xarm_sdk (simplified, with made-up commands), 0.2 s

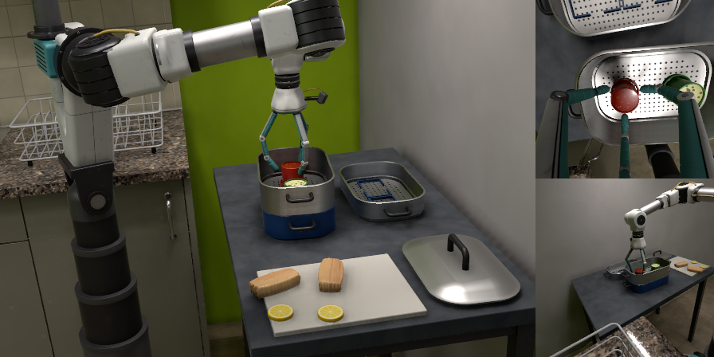R 491 -50 948, 0 0 -100, -86 -50 0, 67, tips 0 -40 199, 34 20 199, -35 20 199. Base. Camera -254 -1407 1527, 41 83 -37, 88 -47 -7
arm.set_servo_cartesian([490.6, -50.1, 947.8, -179.9, -0.1, -59.8])
arm.set_gripper_position(326)
arm.move_thumb(0.0, -40.0, 199.2)
arm.move_index(34.4, 20.3, 199.2)
arm.move_middle(-34.6, 20.0, 199.3)
base.move(0.0, 0.0, 0.0)

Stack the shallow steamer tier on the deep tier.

arm.set_servo_cartesian([491.5, -50.2, 971.7, -179.9, -0.1, -59.8])
arm.set_gripper_position(328)
arm.move_thumb(0.0, -40.2, 199.3)
arm.move_index(34.1, 20.2, 199.3)
arm.move_middle(-34.6, 20.1, 199.3)
